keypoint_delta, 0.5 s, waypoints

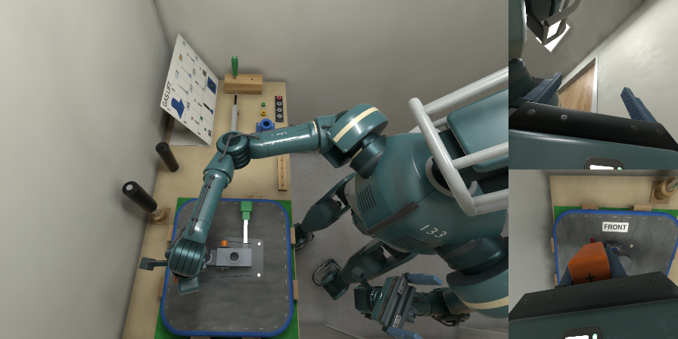R -164 722 52, -21 97 -7, -25 2 97, 42. L 349 543 -22, 11 -99 -5, -59 -2 -81, 110. Base. Camera 964, 2 89 45, 100 -3 0

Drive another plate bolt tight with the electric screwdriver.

R499510500499501509504501490 L499500500499500499499500499 B500500500
